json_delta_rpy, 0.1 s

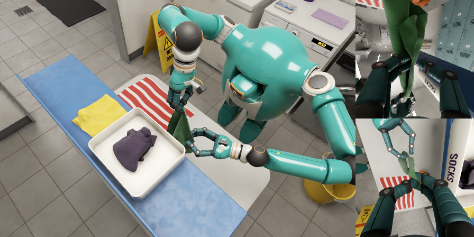R 528 -43 1233, 17 9 -98, 99 -1 17, 0, tips 0 -3 143, 12 3 146, -12 1 145. L 525 17 1088, 42 -90 -12, 90 43 -1, 15, tips 0 16 144, 12 -16 146, -12 -16 146. Base. Camera 846 239 1809, -41 -37 -83, -70 72 2

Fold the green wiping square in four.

{"left": {"position": {"x": -0.3, "y": 0.3, "z": -2.8}, "grip": 0.03, "thumb": {"thumb_x": 0.0, "thumb_y": -8.8, "thumb_z": -3.9}, "index": {"index_x": 0.0, "index_y": 5.8, "index_z": -2.6}, "middle": {"middle_x": 0.0, "middle_y": 6.2, "middle_z": -2.6}}}
